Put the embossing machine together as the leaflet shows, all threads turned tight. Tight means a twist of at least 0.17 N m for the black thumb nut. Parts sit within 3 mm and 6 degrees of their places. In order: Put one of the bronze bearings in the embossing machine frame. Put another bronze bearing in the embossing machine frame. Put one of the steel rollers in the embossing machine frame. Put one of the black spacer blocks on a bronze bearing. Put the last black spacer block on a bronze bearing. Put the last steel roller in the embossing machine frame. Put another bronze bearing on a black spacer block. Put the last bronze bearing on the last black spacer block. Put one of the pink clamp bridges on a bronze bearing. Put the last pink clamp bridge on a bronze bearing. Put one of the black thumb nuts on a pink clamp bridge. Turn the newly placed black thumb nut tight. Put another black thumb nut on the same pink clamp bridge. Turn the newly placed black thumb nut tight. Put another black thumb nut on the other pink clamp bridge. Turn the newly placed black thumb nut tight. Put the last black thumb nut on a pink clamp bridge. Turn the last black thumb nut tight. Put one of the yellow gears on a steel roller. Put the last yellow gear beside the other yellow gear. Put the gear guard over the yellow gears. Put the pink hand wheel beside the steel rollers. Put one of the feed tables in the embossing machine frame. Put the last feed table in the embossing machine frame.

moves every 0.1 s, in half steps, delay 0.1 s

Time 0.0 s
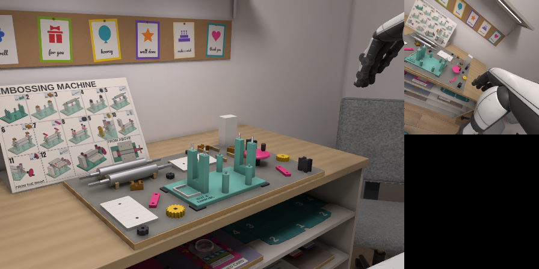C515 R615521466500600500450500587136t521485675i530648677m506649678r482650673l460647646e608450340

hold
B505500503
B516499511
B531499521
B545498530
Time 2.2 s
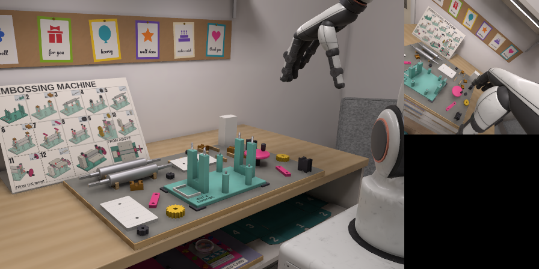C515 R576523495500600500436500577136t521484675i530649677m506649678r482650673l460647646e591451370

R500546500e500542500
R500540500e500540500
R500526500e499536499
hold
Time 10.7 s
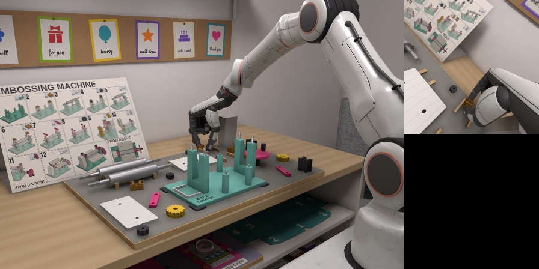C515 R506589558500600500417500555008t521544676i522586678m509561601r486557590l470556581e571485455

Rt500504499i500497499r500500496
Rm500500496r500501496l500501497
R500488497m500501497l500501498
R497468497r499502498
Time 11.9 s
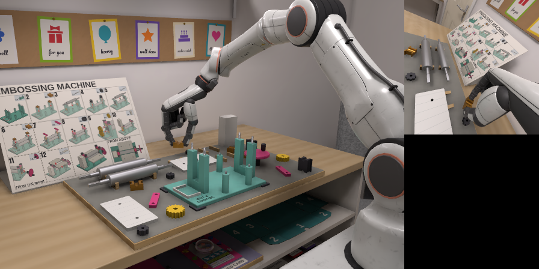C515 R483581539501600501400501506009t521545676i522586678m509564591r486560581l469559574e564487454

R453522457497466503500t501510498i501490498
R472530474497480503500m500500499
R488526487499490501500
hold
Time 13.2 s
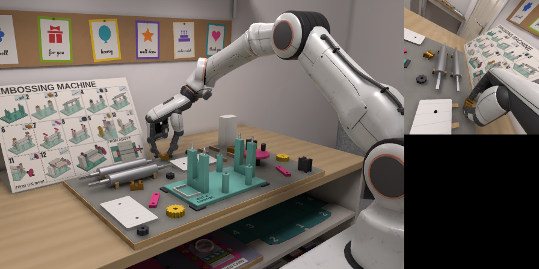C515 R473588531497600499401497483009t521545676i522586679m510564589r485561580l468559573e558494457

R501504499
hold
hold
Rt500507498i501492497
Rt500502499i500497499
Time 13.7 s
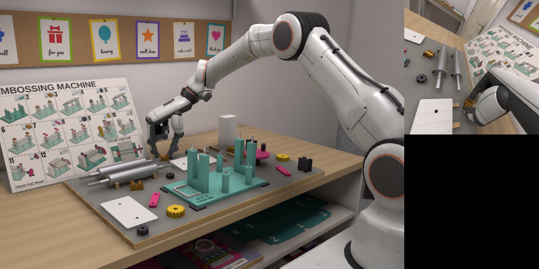C515 R473589531497600498401497484009t521545676i522586679m510564589r485561580l468559573e558495457

Rt500499500i500501500
Rt500499500i500502500
Rt500499500i499502500
Rt500498500i499502500
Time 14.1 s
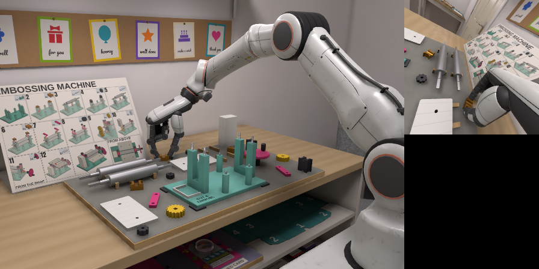C515 R473589531497600498401497484011t521543677i522588678m510564589r485561580l468559573e558495457

Rt500494500i499507500m500499502r500499502l500499502
Rt501489500i500510500m500500503r500500505l500500504
Rt501493500i500508500m499498510r500499506l501499505
Rt500498500i500503500m499499507r500499504l502497508
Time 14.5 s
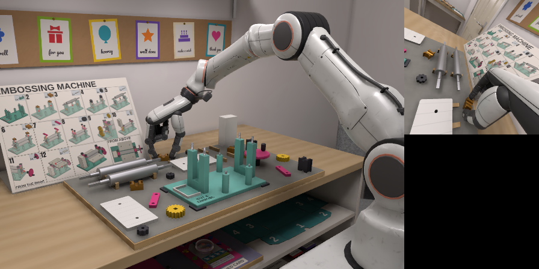C515 R473589531497600498401497484023t521535677i521596678m510563592r485560583l468559576e558495457

Rm500497507r501496506l502497505
Rm500498505r500498506l501498504
Rm500499505r500499506l500500503
Rr500500503
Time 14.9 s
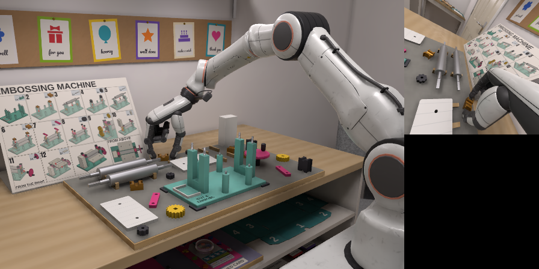C515 R473589531497600498401497484022t521535677i521598679m509559601r486557590l470556582e558495457

R501496499m500501502r500500502l501500502
R501482499m500501502
R501466499m500501502r500500501
R501450499m500501502
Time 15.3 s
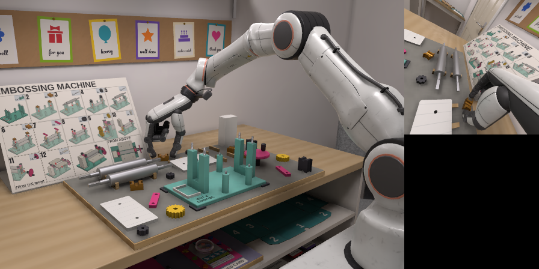C515 R473586531497600498401497484022t521535677i521598679m509560603r486557593l470556584e558494457

R501444499m500501502
R501444499
R501450499
R501472499
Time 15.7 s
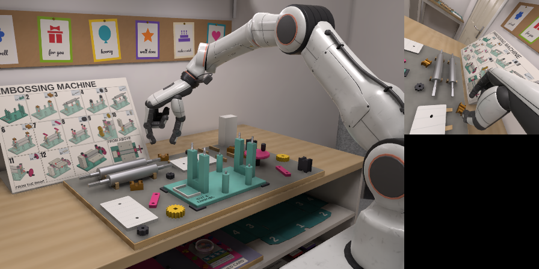C515 R473575531497600499401496484023t521535677i521598679m509561605r486557594l470556585e559491455

hold
hold
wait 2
Rt500495501i500507501m499501505r500499502
Rt500480503i500521503m498508532r499498519l501497507
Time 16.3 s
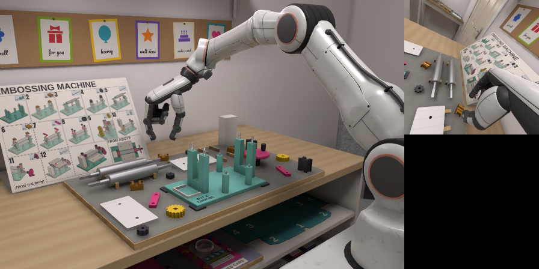C515 R473573531497600499401497484023t521535677i521598679m509561605r486557594l470556585e559491455

Rt500467502i501538501m496540562r498515555l501500536
Rt500457498i504536498m496575563r496561575l496533565
Rt500468496i507527496m497570538r497589557l488581556
Rt500481496i505514496m501543510r499566524l489582527
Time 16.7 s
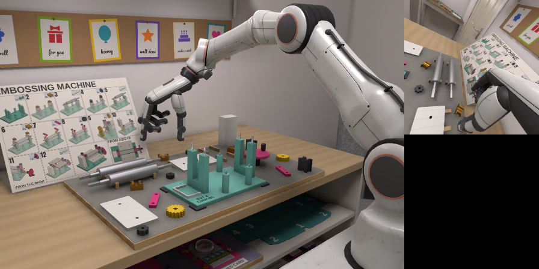C515 R473573531497600498401497484092t521503679i523635680m505598668r484572651l471556624e559491455

Ri505510497m501521500r500531501l494558496
Rm501512499r500515497l500520493
R501496499t500502501i502501500m500496500r500504498l501489504
R501484499500504500500t500508501i500495499m500488500r500495499l501493503
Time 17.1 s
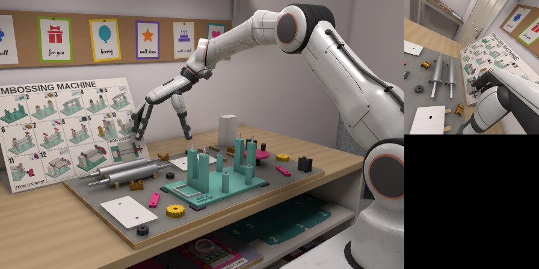C515 R473573531497600498401497484136t521484675i529643679m505647678r482642674l460643648e559491455

R501474499500510500500t500512501i500492499m500487500r500489500l500493503
R501472499500516500500t500513501i500491499m500489500r500489500l500497501
R501478499500520500500i500491500m500488500r500489500l500490503
R501482499503522500500i500488500m500488500r500489500l501485502
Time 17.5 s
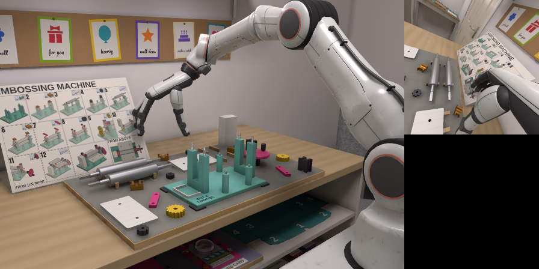C515 R473569531497600498400497491117t521496678i530635678m506633678r482635673l460633653e561488452

R500482497503522500500t500503498i500488500m500488500r500489500l500485501
R502480496500522500500t500508499i500489500m500488500r500489500l500488500
R501482499500522500500t500511500i500488500m500488500r500488500l500488500
R501482499501522499500t500512500i500488500m500488500r500488500l500488500
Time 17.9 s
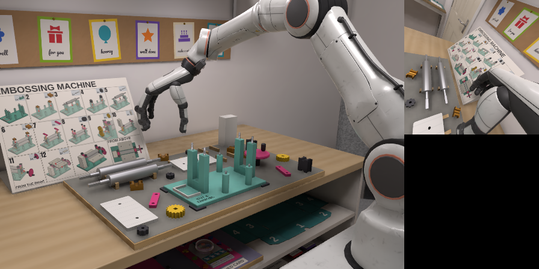C515 R473565530497600499400497508094t521503677i530621678m506617678r483621673l461614655e562482447

R501480499501522499500t500512500i500488500m500488500r500488500l500488500
R501480499500522500500t500511500i500488500m500488500r500488500l500495500
R500482497500522500500t500512500i500488500m500488500r500488500l500495500
R500484497503522500500t500512500i500488500m500495500r500488500l500496500
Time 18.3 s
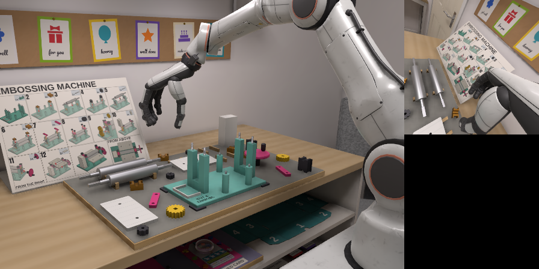C515 R473562531497600499403498526064t521518677i530605678m506602678r483605673l461600655e564478442

R500488497503522500500t500512500i500495500m500495500r500494500
R500498497501520499500t500512500i500495500m500497500r500496500
R500510497501520499500t500507500i500499500m500499500
R501516499500522500500t500503499i500495499m500498499
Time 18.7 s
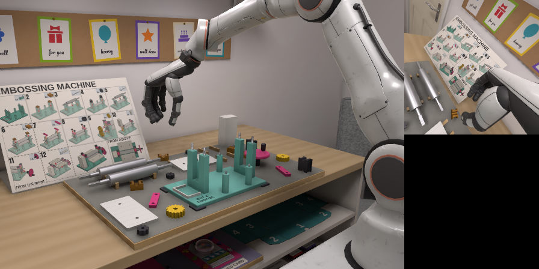C515 R473560530498600501409498542041t521533677i530595678m506594678r483595673l461596655e565475438

R501514499500522500500t500502500i500499500m500499500
R501514499501522499500m500499500
R500514497501522499500t500507499i500498500m500499500
R501514499500522500500t500502500i501500500m500501500
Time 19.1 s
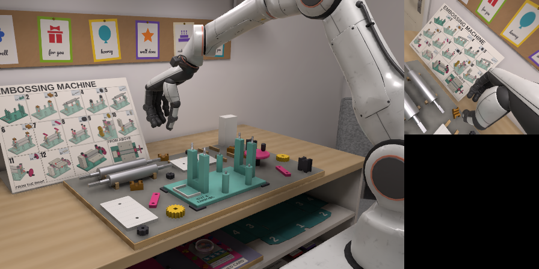C515 R473564530498600501418498557034t521537677i530592678m506592678r483594673l461596655e565474435

R501514499500522500500t500503500i500499500m500499500
R501514499501522499500t500500501i500501500m500501500
R501514499501522499500
R501514499501522499500i500501500
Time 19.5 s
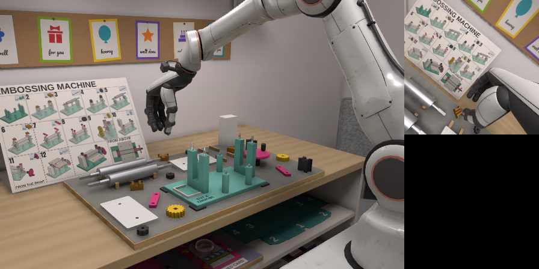C515 R472567530498600501429498570030t521540677i530592678m506592678r483594673l461596655e564473433

R501514499501522499500
R501516499500522500500
R501516499500522500500
R501514499500522497500
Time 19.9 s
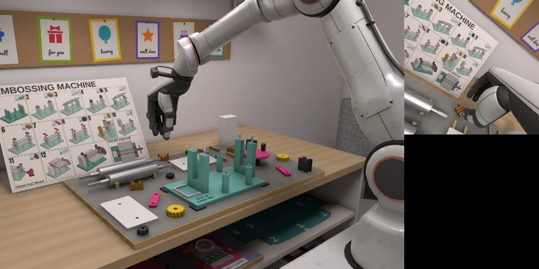C515 R472571530499600501442499581031t521540677i530592678m506593678r483594673l461596655e562473432

R501514499500522497500
R500514500500524500500
R501514499500522500500
R501514499501522499500
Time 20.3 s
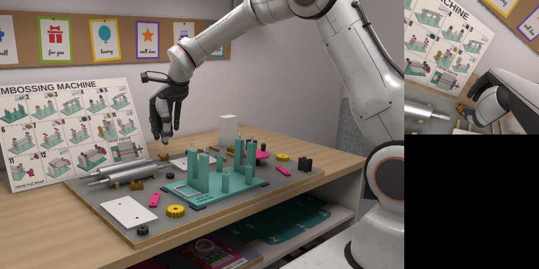C515 R472574530499600500457499590031t521540677i530592678m506593678r483594673l461596655e559474432

R501514499501522499500
R501514499500522500500
R501516499499522499500
R501522499499516499500
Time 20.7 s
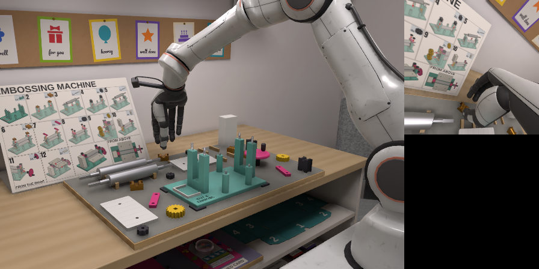C515 R472578530500600501473499596031t521540677i530592678m506593678r483594673l461596655e556476432

R501524499500510500500
R501514499500506500500
hold
hold
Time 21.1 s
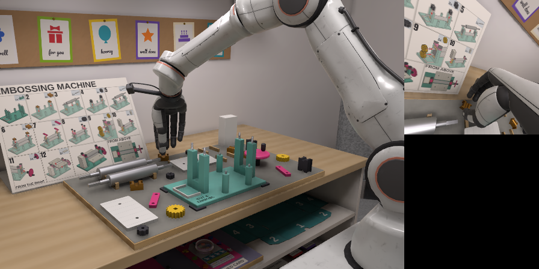C515 R472583530500600500482500598031t521540677i530592678m506593678r483594673l461596655e554478433

hold
R501512501
R500526503501498499500
R501530501
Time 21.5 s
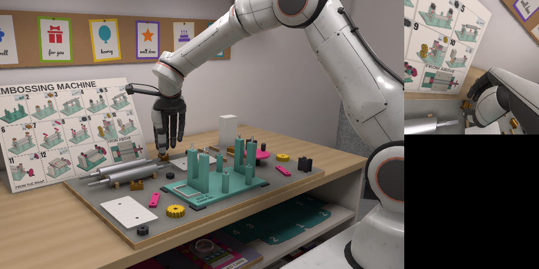C515 R472584530500600500482500598031t521540677i530592678m506593678r483594673l461596655e553478434

R501522499
hold
hold
hold
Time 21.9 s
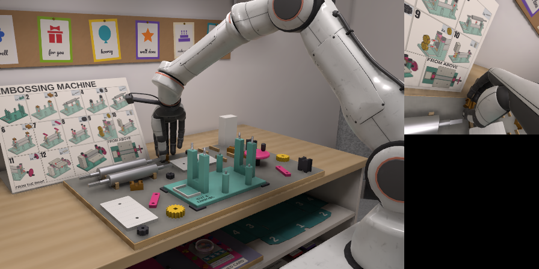C515 R472589530501600500482500598031t521541677i530592678m506593678r483594673l461596655e552480435

Rt500504500i500497500m500498500r500497500l500497500
Rt500506500i500495500m500496500r500494500l500495500
Ri500495500m500496500l500495500
Rt500504500i500496500m500496500r500495500l501495500
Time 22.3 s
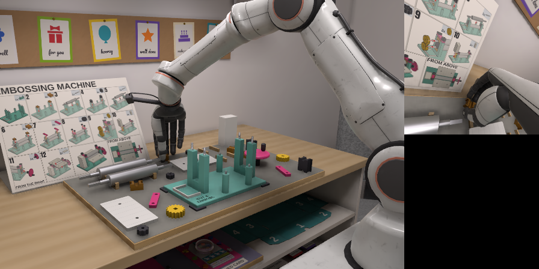C515 R472589530501600500482500598026t522544677i530590678m506591678r483591673l460594655e552480435

Rt500501499i500499500m500501500r500496500l501496500
Rt500509497i500496498m500499499l500496500
R503500500t501517494i500492497m500497498
Rt502519494i499490497
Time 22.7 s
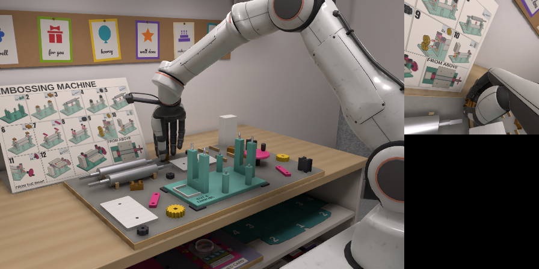C515 R472589530501600500482500598021t521546676i530588678m506589677r483585673l461588655e552480435

Rt502520493i499488496m500495498
R501498499t502520494i499487496
hold
R501494499
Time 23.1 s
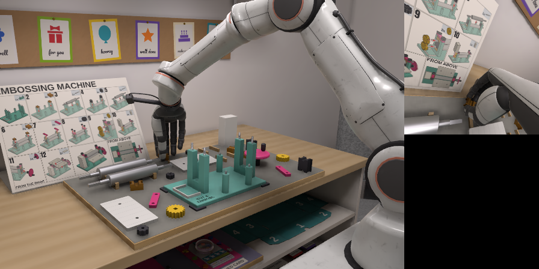C515 R472589530501600500482500598018t521550675i530588678m505589677r483585673l461587655e552480435

R501470499500504500500
R501442501501510501500t502518494
R501412501501520501500t502517494i499487496
R504392499500530500500t502516495i500488496
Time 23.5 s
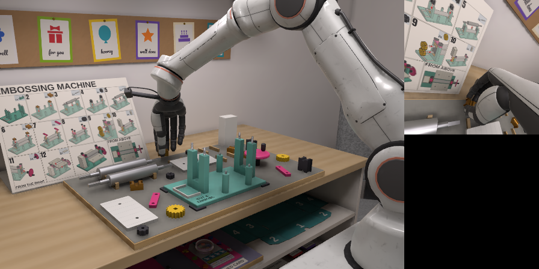C515 R472583531500600501485499599017t521550676i530588678m505589677r483585673l461587655e553479434

R517384489499534499500t502515495
R537388478499536499500
R567412463499538499500
R593438450499538499500i499489497
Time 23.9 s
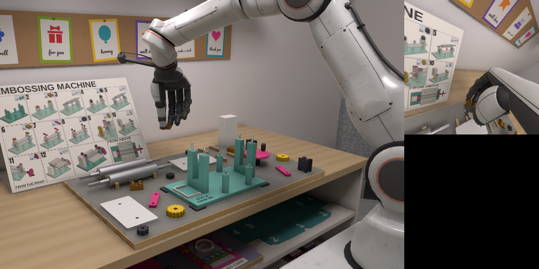C515 R476559529500600501510499599018t521549676i530588678m505589677r483585673l461587655e555475429

R607466441499536499500
R612480440499538499500
R613492439499538496500
R613498439499536496500
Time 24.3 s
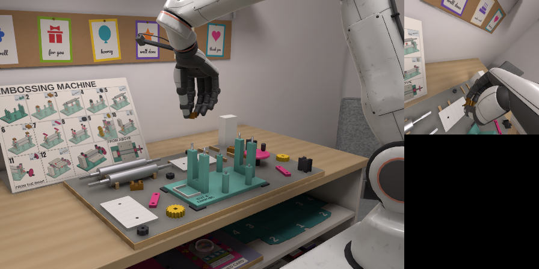C515 R497550517499600501538499592018t521549676i530588678m505589677r483585673l461587655e568466418

R614502437497538497500
R614506437497538497500
R604514444496536496500
R590524452496532496500t502514496
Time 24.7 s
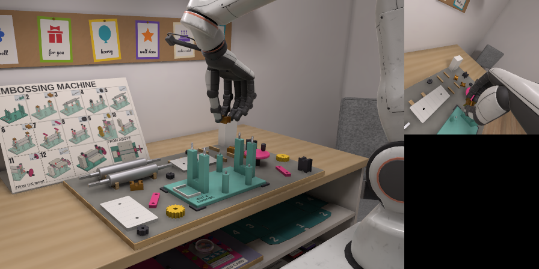C515 R521550503499600502562499578018t521549676i530588678m505589677r483585673l461587655e581460407

R553538471497522497500
R520546489497514497500
R504534499
hold
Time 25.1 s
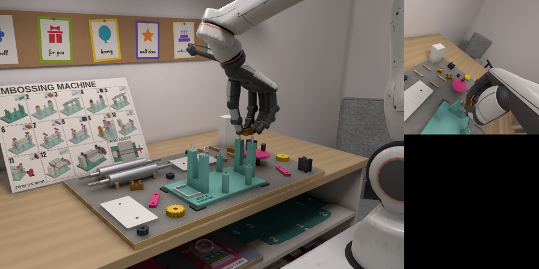C515 R534558496500600501575500566018t521549676i530588678m505588677r483585673l461587655e585460404

Rt502514496m500497499
hold
hold
Ri499490497
hold
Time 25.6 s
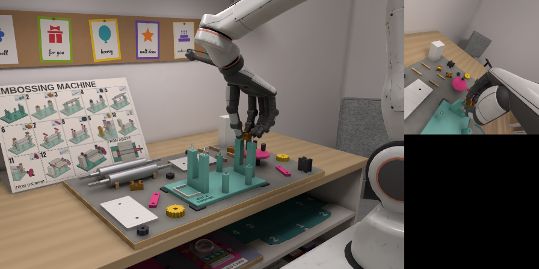C515 R534559497501600500576500565018t521549676i530588678m505589677r483585673l461587655e583460405

R503500500
hold
hold
hold
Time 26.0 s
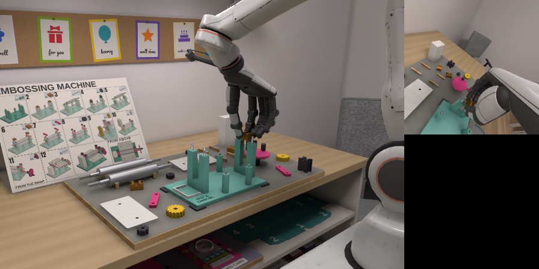C515 R534559497501600500576500565018t522549676i529588678m505589677r483585673l461587655e583460405

R501500499501500499500
R501500499503500497500
R501502499503500497500t502513496
R501504499
R501506499
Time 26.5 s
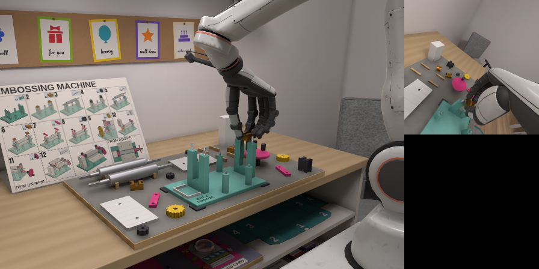C515 R534560497502600501576497565018t522549676i529588678m505589677r483585673l461587655e583460405

R501506499
R501508499
R501506499
R501504501
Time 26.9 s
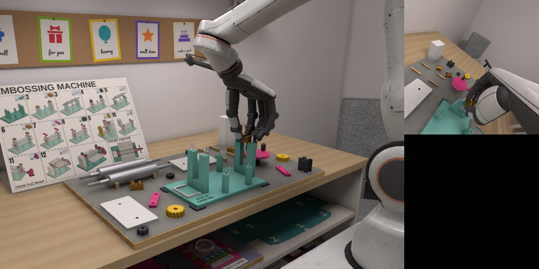C515 R534562496502600501576497565018t522549676i529588678m505589677r483585673l461587655e583460406

hold
hold
R501498499
hold
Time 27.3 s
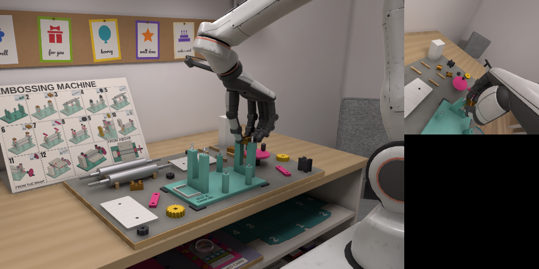C515 R534562497502600501576497565018t522549676i529588678m505589677r483585673l461587655e582460406

R501506499
R501522499
R501538499
R503548500
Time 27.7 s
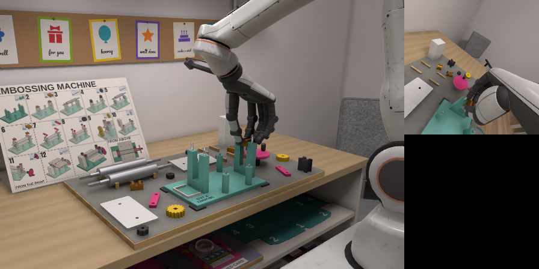C515 R534565496502600501576497566018t522549676i529588678m505589677r483585673l461587655e582460406

R501550499i500489497m501496499r500497499
R501546499
R500538500
R501526499
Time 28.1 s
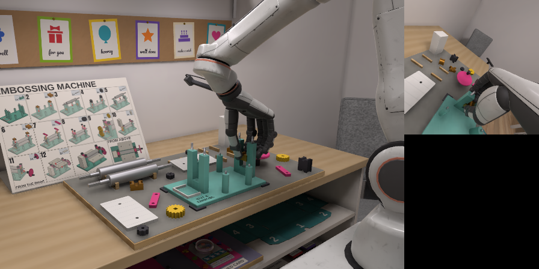C515 R534576496503600501575497566018t522549676i530588678m506588677r482584673l461587655e578461410

R501514499t501512497m500497499
Rt501511497i499490497r500499500
R500500500
Rt501511497i499491497
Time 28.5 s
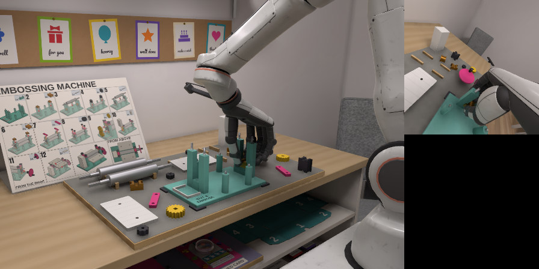C515 R534580496502600501575497566018t522548676i530587678m506588677r482584673l461587655e577462411

hold
Rt501505499i500496499m500499500r500499500
Rt501500500i501500500m501500500r500499500
Rt500499500i500501500m500501500r500501500l500501500
Rt500499500i500502500m500502500r500502500l500502500
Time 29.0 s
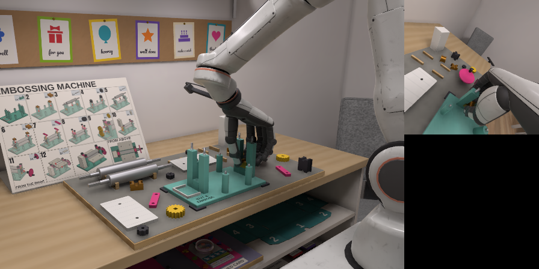C515 R534580497502600501575497566020t522547676i530588678m507589677r482584673l461587655e576462411

Rt500498500i500502500m500502500r500503500l500503500
Rt500497500i500503500m500503500r500503500l500504500
Rt500497500i500503500r500503500
Rt500496500m500501500r500506500l500506500
Rl500505500
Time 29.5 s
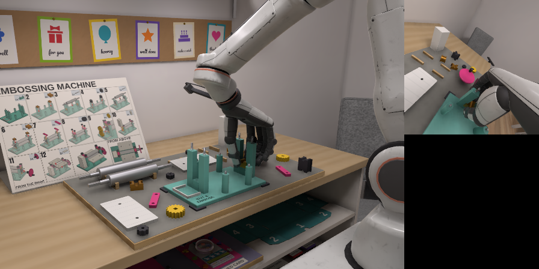C515 R534580496502600501575497566027t521544676i530592678m506592677r482588673l461591655e576462411

Rm499500500
Rt500499500
Rt500499500
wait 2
R503488500
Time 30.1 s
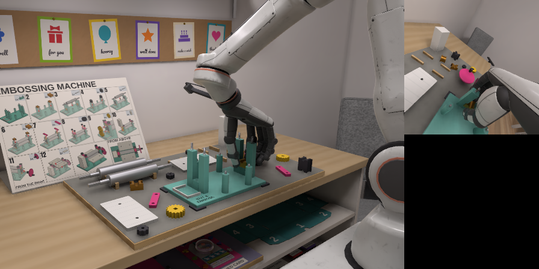C515 R534580497502600501576497565030t521541676i530593678m505592677r482593673l460596655e576462411

R503470500
R501454499
R501448499
R501458499
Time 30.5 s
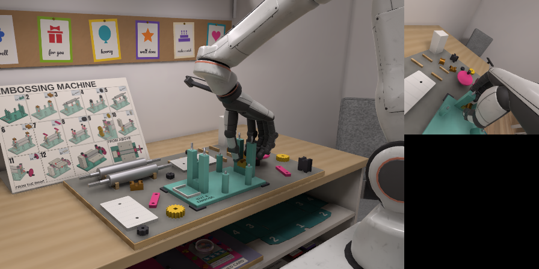C515 R534574497502600502575497566031t521541676i530593678m505592677r482593673l460596655e579461409

R501480499
hold
hold
hold
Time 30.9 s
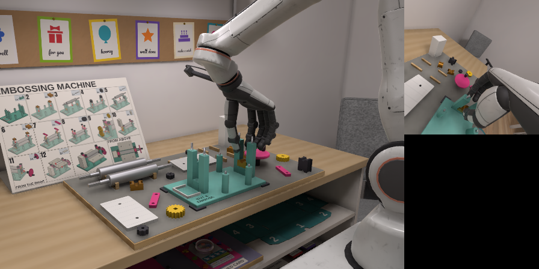C515 R534569496502600501576497566031t521541676i530593678m505592677r482593673l460596655e581461407

R503500500t500494502i499508502m500496497r500499499
Rt499477504i497526504m501479480r501485490l502493498
Rt500461502i494542501m503468453r503464462l508470482
Rt501457498i493541497m503475444r503466440l511458454
Rt501466495i494530494m503482444r502478439l507470440
